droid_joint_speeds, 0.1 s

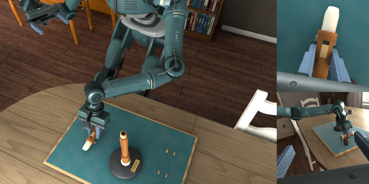R joints 10 33 8 121 -69 74 -50, 392 -150 250, 19 98 -7, 98 -19 7, 110. L joints 62 30 -62 72 -128 84 46, 610 222 29, 26 5 -96, 18 -98 0, 25. Torso joints 304. Base. Camera 870 597 846, -51 -34 -79, -56 83 1

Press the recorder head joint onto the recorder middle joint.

[-0.01, 0.00, 0.01, 0.01, 0.01, 0.00, 0.00, 0.00, 0.15, 0.05, 0.05, 0.15, 0.09, 0.23, 0.03, 1.00, 0.001, 0.000, 0.000, 0.00]
